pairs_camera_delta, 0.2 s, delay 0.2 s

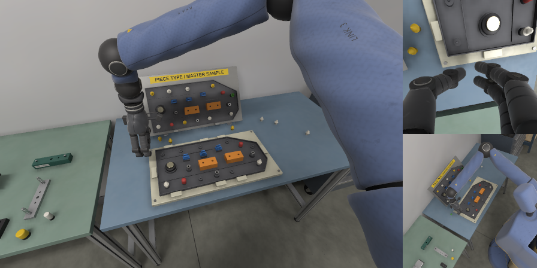R -220 58 692, 1 79 62, 5 62 -79, 15, tips 0 -19 176, 15 18 178, -15 18 178. Head -2 43. Camera 595, 0 -73 -68

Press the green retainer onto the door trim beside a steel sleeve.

position x=-43 y=-23 z=+51 rotation rx=+0.3 ry=+3.8 rz=+3.9 grip=+1 thumb thumb_x=+0 thumb_y=+0 thumb_z=+0 index index_x=+0 index_y=+0 index_z=+0 middle middle_x=+0 middle_y=+0 middle_z=+0
